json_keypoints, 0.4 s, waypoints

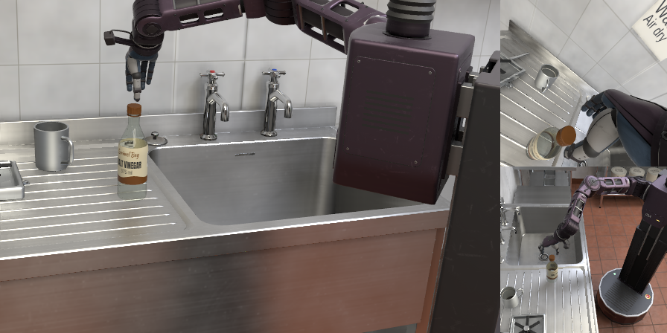R 654 -285 1136, 0 0 -100, 63 -78 0, 61, tips 13 2 105, 17 76 106, 3 76 105, -11 76 102, -23 76 91. Camera -148 1096 1584, 33 -87 -35, -92 -38 8
{"arm": {"points": [654.0, -285.8, 1255.9, 628.5, -253.8, 1136.1, 679.2, -317.0, 1135.8], "thumb": [12.5, 2.3, 104.5], "index": [17.3, 76.2, 105.7], "middle": [3.2, 75.5, 105.5], "ring": [-10.5, 76.3, 102.1], "little": [-23.1, 76.5, 91.2]}}

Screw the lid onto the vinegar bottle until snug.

{"arm": {"points": [630.6, -280.6, 1307.8, 598.5, -256.0, 1187.9, 662.6, -304.6, 1187.7], "thumb": [12.4, 2.8, 104.4], "index": [17.4, 75.5, 105.6], "middle": [3.2, 75.1, 105.2], "ring": [-10.5, 76.5, 101.9], "little": [-23.4, 77.2, 91.0]}}
